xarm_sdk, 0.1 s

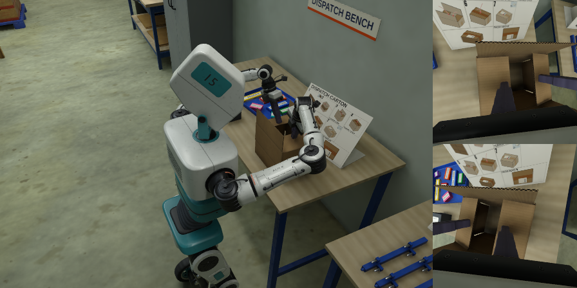R 538 59 1088, 18 33 -93, -1 -94 -34, 0. L 538 194 1090, 17 -33 -93, -1 -94 34, 0. Base. Camera -281 -930 2074, 30 71 -64, 91 -41 -3
right.set_servo_cartesian([537.5, 59.2, 1087.7, -160.0, -9.5, -4.3])
right.set_gripper_position(0)
left.set_servo_cartesian([538.0, 194.1, 1089.6, 160.1, -9.4, 2.7])
left.set_gripper_position(0)
base.move(0.0, 0.0, 0.0)

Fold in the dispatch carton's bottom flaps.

right.set_servo_cartesian([536.6, 63.2, 1065.3, -159.7, -9.3, -4.2])
left.set_servo_cartesian([538.2, 191.2, 1066.9, 159.7, -9.2, 2.7])
left.set_gripper_position(2)
base.move(0.1, 0.0, 0.0)
